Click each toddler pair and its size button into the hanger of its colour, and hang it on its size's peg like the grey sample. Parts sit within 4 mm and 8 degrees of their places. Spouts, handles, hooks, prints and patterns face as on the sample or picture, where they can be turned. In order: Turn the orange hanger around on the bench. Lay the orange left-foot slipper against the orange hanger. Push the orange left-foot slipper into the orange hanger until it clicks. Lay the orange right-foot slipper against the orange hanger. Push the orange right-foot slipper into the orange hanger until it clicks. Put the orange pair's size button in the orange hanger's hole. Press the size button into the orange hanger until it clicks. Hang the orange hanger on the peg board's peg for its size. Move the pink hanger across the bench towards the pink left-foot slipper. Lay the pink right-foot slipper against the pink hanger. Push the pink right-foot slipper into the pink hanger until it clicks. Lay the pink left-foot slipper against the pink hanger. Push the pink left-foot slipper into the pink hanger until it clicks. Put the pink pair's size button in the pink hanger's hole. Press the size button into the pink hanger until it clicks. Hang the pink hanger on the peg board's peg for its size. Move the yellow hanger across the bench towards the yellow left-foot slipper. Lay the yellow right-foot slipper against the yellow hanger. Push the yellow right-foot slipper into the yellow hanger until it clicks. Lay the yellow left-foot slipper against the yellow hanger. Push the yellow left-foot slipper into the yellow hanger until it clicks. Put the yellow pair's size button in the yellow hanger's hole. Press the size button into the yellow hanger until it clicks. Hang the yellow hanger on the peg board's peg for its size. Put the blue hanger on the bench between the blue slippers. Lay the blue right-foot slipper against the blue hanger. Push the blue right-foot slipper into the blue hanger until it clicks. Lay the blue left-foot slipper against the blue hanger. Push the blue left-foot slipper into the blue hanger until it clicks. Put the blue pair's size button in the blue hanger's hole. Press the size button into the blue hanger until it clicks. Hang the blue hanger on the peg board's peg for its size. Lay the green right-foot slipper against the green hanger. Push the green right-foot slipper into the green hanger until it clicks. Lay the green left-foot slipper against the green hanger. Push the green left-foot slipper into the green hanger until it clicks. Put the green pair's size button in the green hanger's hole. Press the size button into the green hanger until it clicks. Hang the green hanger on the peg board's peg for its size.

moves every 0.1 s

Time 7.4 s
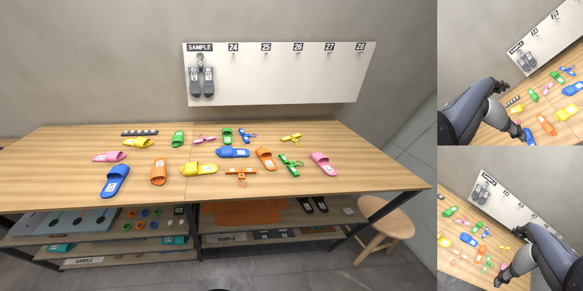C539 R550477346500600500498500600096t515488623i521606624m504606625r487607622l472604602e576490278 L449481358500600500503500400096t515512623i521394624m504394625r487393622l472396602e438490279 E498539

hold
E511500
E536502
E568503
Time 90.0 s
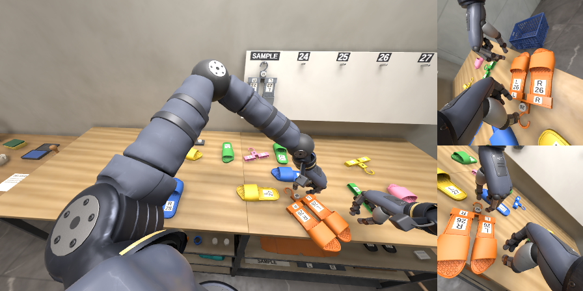C540 R611617302498600504506496600009t515531624i524553626m506556626r490540566l479539559e625571196 L579620326493598519405487529018t515477625i515430626m507456574r490460566l479461560e495527340 E544540

R503502507499521500500t500505500m500494500 L500501497504480498500e523465471
R503502508499519500500t500505500m500495499 L499502497504481499500e515483482
R502503509499520500500t500505500 L499503497505478498500e507503497
R503504510499522500500t500505500m500498500 L500503497507473497500e503518508
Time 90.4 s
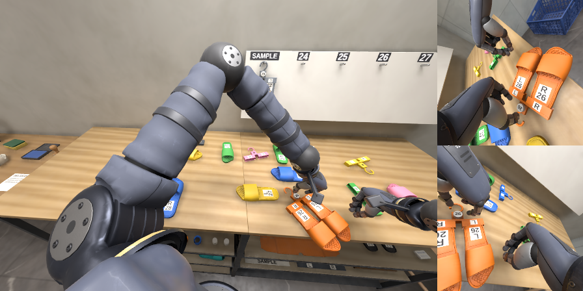C540 R613618305498600503535498593000t515537624i524550625m506551625r490540566l479539559e624572201 L579621325489597523401489498018t515477625i515430626m507456574r490460566l479461560e502518332 E544540

R502503510499521500500t500505500 L501502496508471495500e505526511
R503503508499516500500t499505500 L501502495508473495500e509528508
R502502505499511500500t500502499 L501502495507478496500e510526505
R501501502t500506498i499497499m500497498r500500499l500500499 L500502496505484497500e509519502
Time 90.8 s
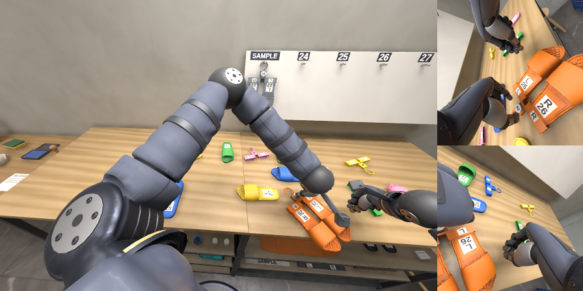C540 R614619308499600502555499584000t515540624i524551625m506550626r490540566l479539559e622573207 L579622323486595528408498461018t515477625i515430626m507456574r490460566l479461560e505530336 E544540

Rt501510496i499495498m500495497r500500497l501500497 L499501498503490498500e507509499
hold
Rt500503499i500498499m500499499r500500497l501501497
Ri499499500r500500497l500500498
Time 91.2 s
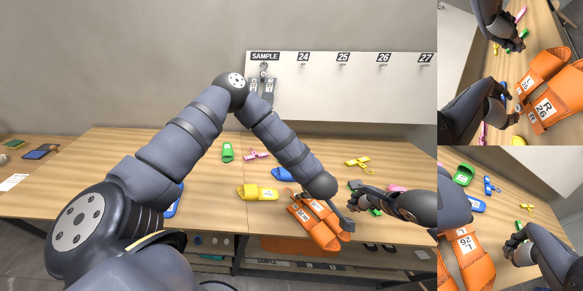C540 R614619308499600502555499584000t515541624i524550625m507550625r490540562l479540556e622573208 L579622323485594529410499456018t515477625i515430626m507456574r490460566l479461560e506532336 E544540

Rl500501498
R500503500r500501498 L500502502501501500500t500499500
R500509500 L498505505501504500500
R499514501 L496509507500506500500
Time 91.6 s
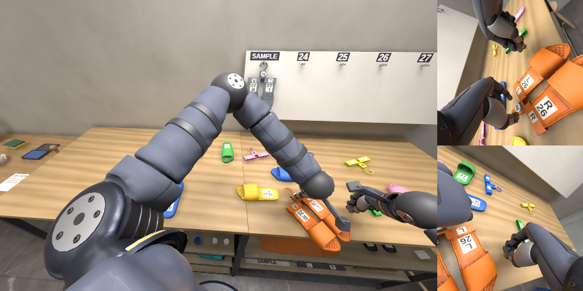C540 R614622308499600502555499584000t515541624i523550625m507550625r490541560l479540554e622574208 L578624324486594531409500459018t515476625i515430626m507456574r490460566l479461560e506533336 E544540

R499516501r499501500 L496511507499505500500e491511509
R499516500 L498512504499504500500e495515507
R499517500 L499512502500502500500e498516505
R498515499 L500509500e500514503
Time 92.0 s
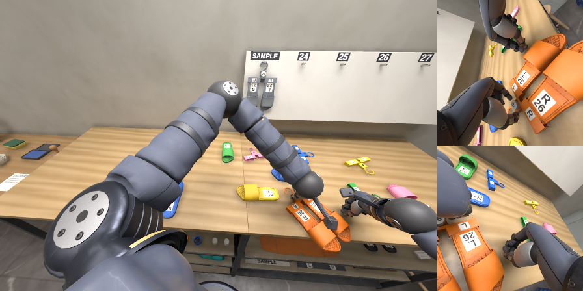C540 R613629308499600502555499584000t515541624i523550625m507550625r490541560l479540554e621577208 L577629326487594530407499464017t515476625i515430626m507456574r490460566l479461560e503538339 E544540

R497512498 L500504500e498508503
R496508498 Le499502501
hold
hold
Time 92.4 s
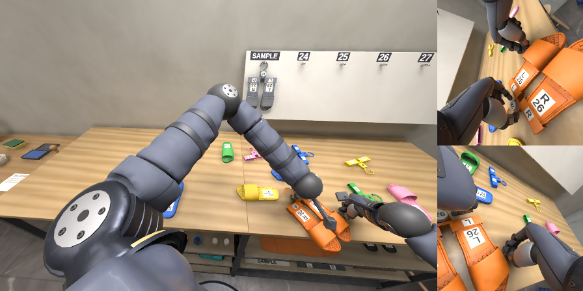C540 R612632308499600502555499584000t515541624i523550625m507550625r490541560l479540554e621579208 L577629326487594531407499464017t515476625i515430626m507456574r490460566l479461560e503540340 E544540

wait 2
Lt500496500i500505500
L500500500t500495500i500506500
Lt500495500i500506500
Lt500495500i501507500
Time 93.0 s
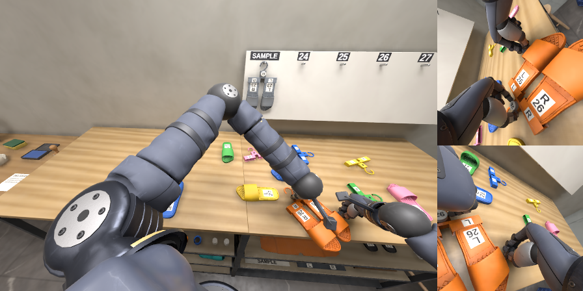C540 R612631308499600502555499584000t515541624i523550625m507550625r490541560l479540554e621579208 L578629326487594531407499464010t515471625i515436626m507456574r490460566l479461560e503540340 E544540

Lt500496500i501507500
Lt500497499i501505499
Lt501486495i502515494m500500498r500500498l500499498
Lt502475490i504524489m500500497r500500497l501500497
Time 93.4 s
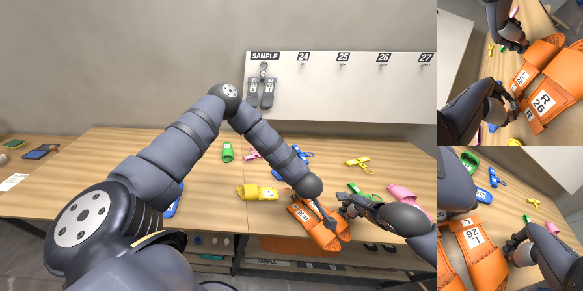C540 R612631308499600502555499584000t515541624i523550625m507550625r490541560l479540554e621579208 L578629326487594531407499464008t515471625i516438626m507456574r490460566l479461560e503540340 E544540

Lt503471489i505527488m500500497r500500497l501499497
Lm500500497r500500497l501499497
Lm500500497r500500497
Lm500500497l500500498
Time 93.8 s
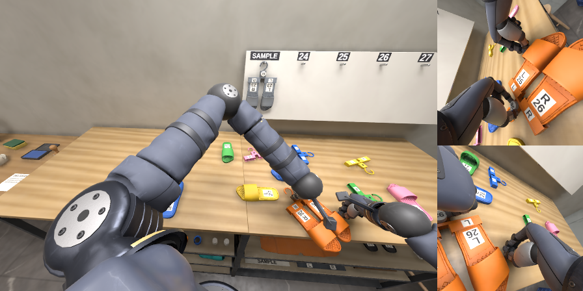C540 R612631308499600502555499584000t515541624i523550625m507550625r490541560l479540554e621579208 L577629326487594531407499464006t515469624i515440625m507456570r490459561l479460555e503540340 E544540

Lm500500497r500499497l500500498
hold
L500500500500499500500m500500497r500499497l500499498
L500500500500498500500
L500500500500496500500m500500497r500499498l500499498
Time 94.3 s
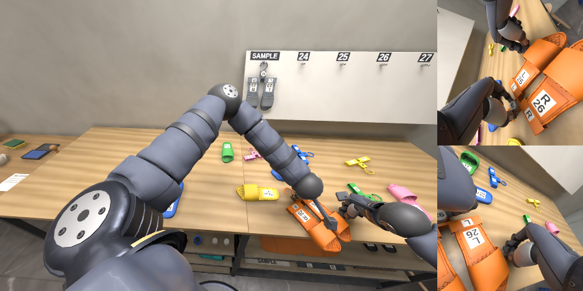C540 R612631308499600502555499584000t515541624i523550625m507550625r490541560l479540554e621579208 L577629326487594530407499463006t515469624i515439625m507456566r490459558l478459553e503540340 E544540

L500500500500495500500
L500500500500494500500
L500500500500494500500m500499499r500499499
L501500500500494500500
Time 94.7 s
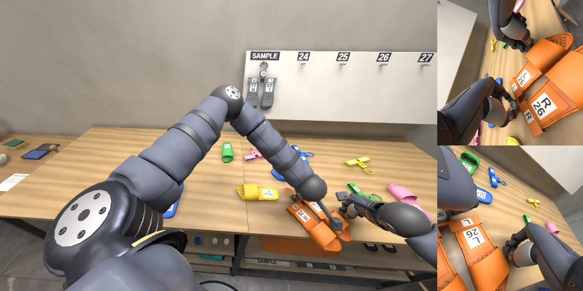C540 R612632308499600502555499584000t515541624i523550625m507550625r490541560l479540554e621579208 L577629326485594529411499455006t514469624i516440625m507456563r490458556l478459551e505541339 E544540

L501500500500495500500
L500500500500496500500
L500500500500497500500
hold
